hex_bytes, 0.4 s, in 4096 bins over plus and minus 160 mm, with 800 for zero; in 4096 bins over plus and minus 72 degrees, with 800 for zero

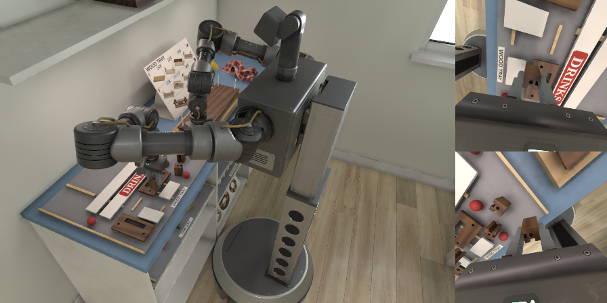R -94 840 981, 0 100 0, 77 0 64, 29. L -250 855 778, 0 100 0, -93 0 37, 29. Base. Camera 948, 2 67 74, 100 -3 0

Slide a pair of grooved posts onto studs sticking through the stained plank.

800800800800800800FFE80D7FA800800800800FE87FF800804
